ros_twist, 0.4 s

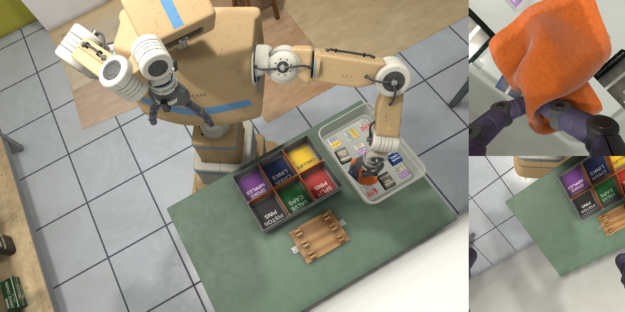R 255 44 618, 9 0 -100, 0 100 0, 126, tips 0 -74 146, 0 74 147. L 167 583 48, 0 0 -100, 19 98 0, 2, tips 0 -2 143, 0 -20 144. Base. Camera 658 330 1440, -36 -16 -92, -10 99 -13

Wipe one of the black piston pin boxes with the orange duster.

right_twist: {linear: {x: -0.001, y: 0.000, z: 0.000}, angular: {x: 0.00, y: 0.00, z: 0.00}}
right_gripper: {position: 0.126}
right_thumb: {thumb_x: 0.000, thumb_y: 0.000, thumb_z: 0.000}
right_index: {index_x: 0.000, index_y: 0.000, index_z: 0.000}
left_twist: {linear: {x: -0.061, y: -0.053, z: -0.003}, angular: {x: 0.00, y: 0.00, z: 0.00}}
left_gripper: {position: 0.000}
left_thumb: {thumb_x: 0.000, thumb_y: 0.024, thumb_z: 0.019}
left_index: {index_x: 0.000, index_y: -0.037, index_z: 0.025}
cmd_vel: {linear: {x: 0.000, y: 0.000}, angular: {z: 0.000}}
